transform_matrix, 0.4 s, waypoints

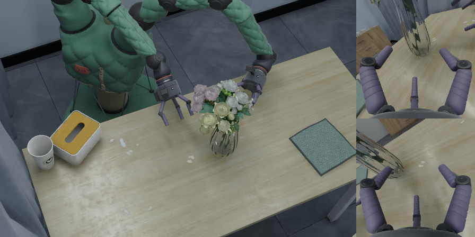R 385 491 110, 58 66 -48, 77 -63 7, 102. L 228 687 109, 99 -9 -14, -7 -99 15, 102. Camera 1367 752 1681, -53 -15 -84, -35 93 6
right matrix: 0.258 0.773 0.579 0.385 0.416 -0.630 0.656 0.491 0.872 0.072 -0.484 0.110; gripper: 0.102
left matrix: 0.150 -0.067 0.986 0.228 0.141 -0.986 -0.089 0.687 0.979 0.153 -0.138 0.109; gripper: 0.102

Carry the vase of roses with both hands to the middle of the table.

done
